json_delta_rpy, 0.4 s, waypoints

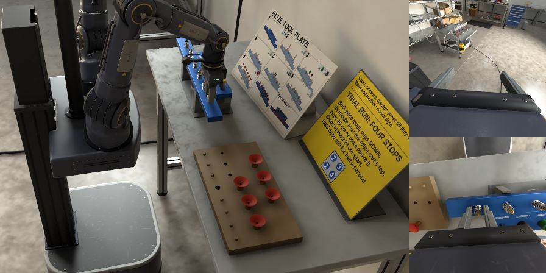R 403 -129 97, -1 0 -100, 1 100 0, 27. L -169 475 296, -86 -32 -41, -35 94 0, 110. Base. Camera -10 -1421 1102, 23 72 -66, 97 -25 6

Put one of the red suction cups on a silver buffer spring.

{"right": {"position": {"x": 0.0, "y": -0.2, "z": 16.6}, "rotation": {"roll": -0.1, "pitch": -0.4, "yaw": 0.6}}, "left": {"position": {"x": 0.0, "y": -0.5, "z": 0.2}}}
